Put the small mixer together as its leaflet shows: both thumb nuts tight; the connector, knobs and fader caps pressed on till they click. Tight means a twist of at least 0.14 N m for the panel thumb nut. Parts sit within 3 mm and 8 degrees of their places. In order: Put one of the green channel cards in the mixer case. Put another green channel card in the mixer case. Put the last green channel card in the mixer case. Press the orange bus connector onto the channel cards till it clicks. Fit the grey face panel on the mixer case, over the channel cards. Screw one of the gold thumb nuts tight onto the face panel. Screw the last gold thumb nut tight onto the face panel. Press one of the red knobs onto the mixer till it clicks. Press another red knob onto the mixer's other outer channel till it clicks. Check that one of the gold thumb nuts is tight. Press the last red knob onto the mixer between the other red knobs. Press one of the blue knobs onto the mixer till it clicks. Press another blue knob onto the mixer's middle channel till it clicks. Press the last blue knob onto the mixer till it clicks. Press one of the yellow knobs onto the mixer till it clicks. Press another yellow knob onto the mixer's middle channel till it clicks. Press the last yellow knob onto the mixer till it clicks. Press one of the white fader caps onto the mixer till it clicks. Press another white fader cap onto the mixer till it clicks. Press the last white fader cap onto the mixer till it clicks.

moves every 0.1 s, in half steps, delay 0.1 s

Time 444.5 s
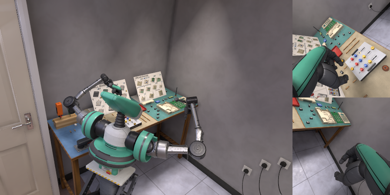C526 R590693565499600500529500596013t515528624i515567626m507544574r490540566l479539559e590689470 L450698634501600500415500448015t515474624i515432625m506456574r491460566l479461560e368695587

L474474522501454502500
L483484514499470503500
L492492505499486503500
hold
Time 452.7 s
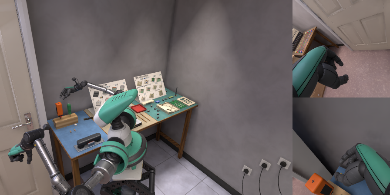C526 R334707628458565436419504558014t515527624i515567626m507544574r490540566l479539559e457697635 L364691434500600500597500477015t515474624i515432625m506456574r491460566l479461560e441693386

R500504500
R497512499
R494526499499500498500e498500501
R492538498e498500501
R492548498497500499500e501504502
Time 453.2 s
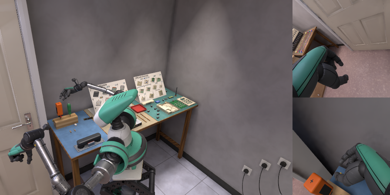C526 R333709628459565436419505558014t515527624i515567626m507544574r490540566l479539559e457697635 L364691434500600500597500477015t515474624i515432625m506456574r491460566l479461560e441693386

R490560499497502499500e498510501
R487566499e493510500
R484568498499500498500
R486566500499500498500
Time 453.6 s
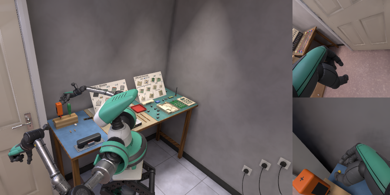C526 R331721627459564436419506558014t515527624i515567626m507544574r490540566l479539559e456698635 L364691434500600500597500477015t515474624i515432625m506456574r491460566l479461560e441693386

R486568500
R480564499497502499500
R476560499
R474552500
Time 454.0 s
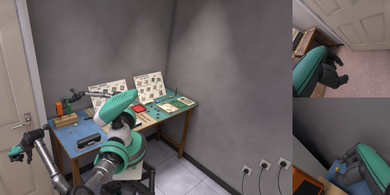C526 R328734627459564435419508558014t515527624i515567626m507544574r490540566l479539559e452700635 L364691434500600500597500477015t515474624i515432625m506456574r491460566l479461560e441693386

R478542500
R486528500
R491516501
R496506500
